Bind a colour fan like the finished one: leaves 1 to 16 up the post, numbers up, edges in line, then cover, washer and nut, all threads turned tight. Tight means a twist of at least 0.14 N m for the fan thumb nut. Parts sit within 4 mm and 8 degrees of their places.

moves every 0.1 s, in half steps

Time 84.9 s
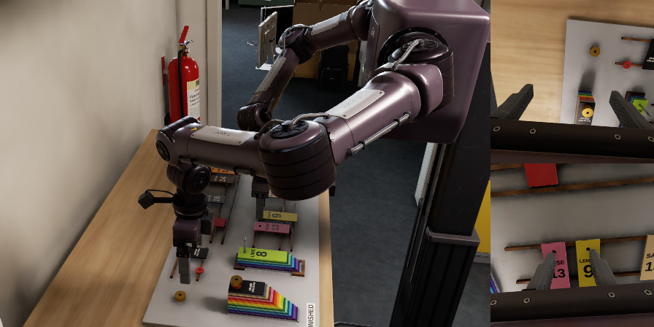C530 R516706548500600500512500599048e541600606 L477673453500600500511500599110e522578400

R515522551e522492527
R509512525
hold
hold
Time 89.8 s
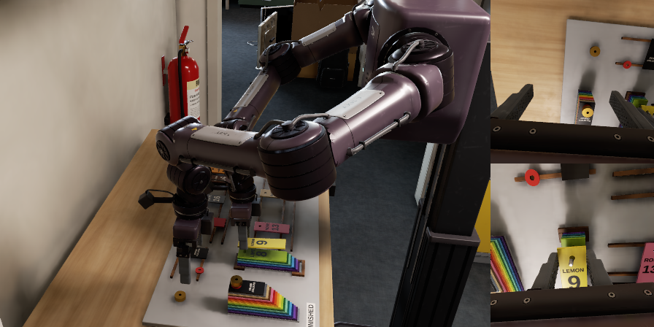C530 R505699501507599491511508599039e527603570 L477673453500600500511500599110e522578400

R503540500516500513500
R501514501506500506510
R503502503500500503509
hold
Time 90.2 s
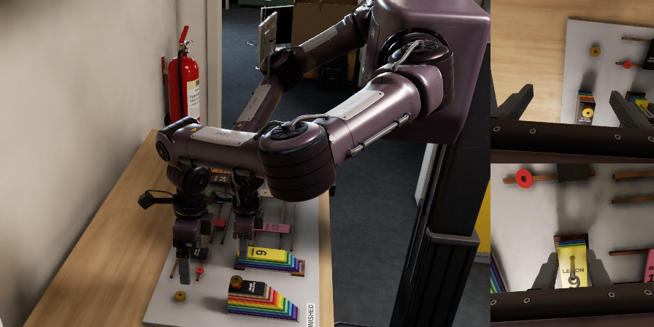C530 R505706501500600500511500599039e527605565 L477673453500600500511500599110e521578400

hold
hold
hold
hold
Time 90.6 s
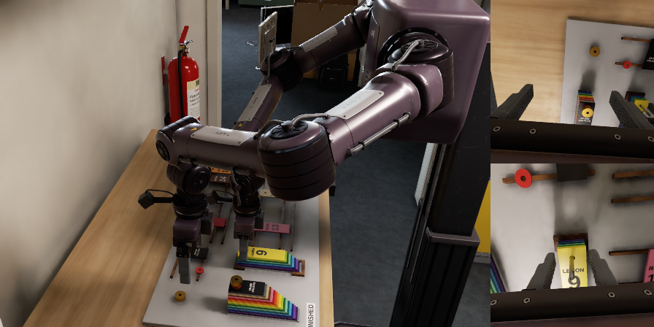C530 R505706501500600500511500599048e527605565 L477673453500600500511500599110e521578400

hold
hold
R501472501
R500446506e486474511
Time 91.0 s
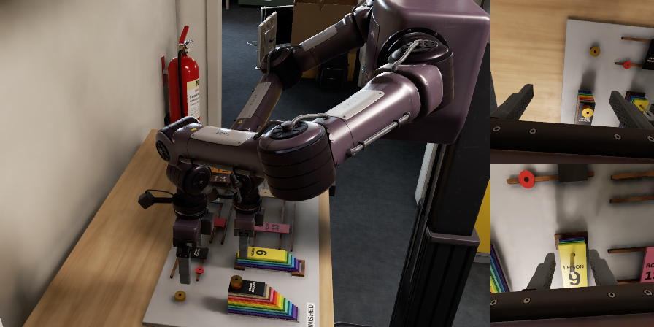C530 R505702501500600500511500599048e527605566 L477673453500600500511500599110e521578400

R497432525e483464531
R492432551
R484458577
R479490596
